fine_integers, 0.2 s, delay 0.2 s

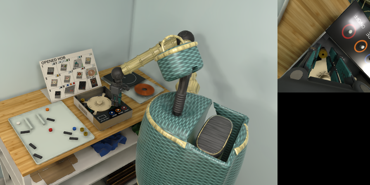R 602 -384 71, -1 0 -100, -14 99 0, 30. Base. Camera -215 926 1233, 37 -74 -57, -86 -50 10
60169,-38358,7103,2234,-31214,-32,3036,0,0,0

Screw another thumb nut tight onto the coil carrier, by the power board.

60192,-38433,7150,4541,-30960,-31,1840,-4,0,-2
